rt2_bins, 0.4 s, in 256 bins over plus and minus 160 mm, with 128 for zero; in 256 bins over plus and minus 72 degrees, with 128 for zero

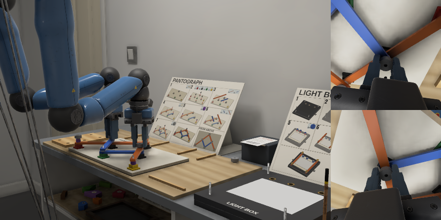R 397 -153 906, 0 0 -100, -64 76 0, 24. L 399 27 905, 0 0 -100, 2 100 0, 24. Base. Camera -429 -1256 1248, 64 75 -16, 76 -65 -1

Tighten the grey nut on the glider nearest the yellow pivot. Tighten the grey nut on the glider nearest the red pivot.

0 128 128 128 128 128 104 159 128 128 128 128 127 104 160 128 128 128
